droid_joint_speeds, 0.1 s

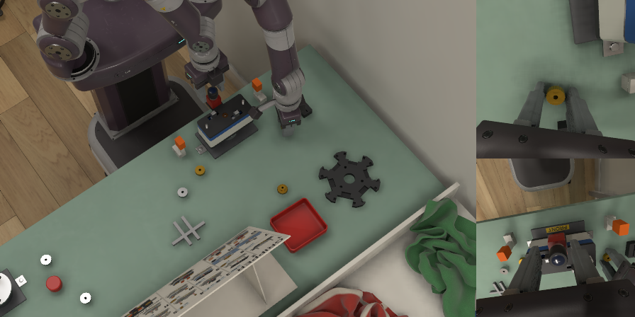R joints -49 13 27 113 -7 26 54, 289 51 146, 7 -1 -100, -2 100 -1, 44. L joints 0 33 39 92 1 16 68, 420 187 14, 1 -1 -100, -93 36 -1, 34. Torso joints 674. Base. Camera 1169 -433 1833, -37 23 -90, 58 81 -3

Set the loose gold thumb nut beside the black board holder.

[0.01, 0.07, 0.05, -0.03, -0.03, -0.09, 0.02, 0.54, 0.00, -0.05, -0.02, 0.03, 0.00, 0.04, 0.00, 0.58, 0.000, 0.000, 0.000, 0.00]
